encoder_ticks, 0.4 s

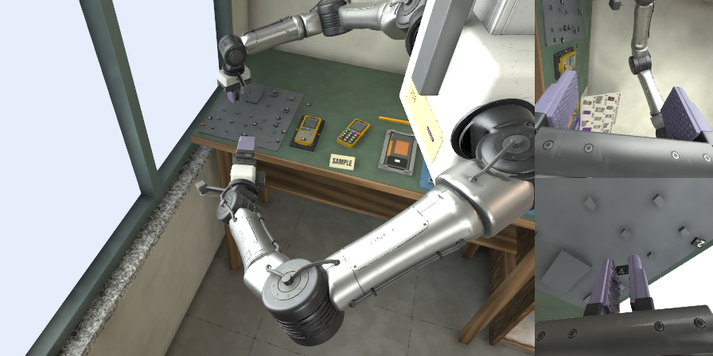R joints 34 60 -48 84 66 -79 74, 488 -489 920, 1 -1 -100, 85 53 0, 14. L joints 67 25 -105 93 20 31 132, 445 -81 1045, -12 -99 0, 0 0 100, 94. Torso joints 468. Base. Camera 433 661 1787, -3 -67 -74, -100 4 1
2440,2731,1506,3002,2796,1152,2891,14,2813,2337,851,3101,2270,2406,3553,94,468,0,0,2048

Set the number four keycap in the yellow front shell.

2375,2824,1451,3217,2792,1202,2560,10,2813,2337,851,3101,2270,2405,3553,94,468,0,0,2048
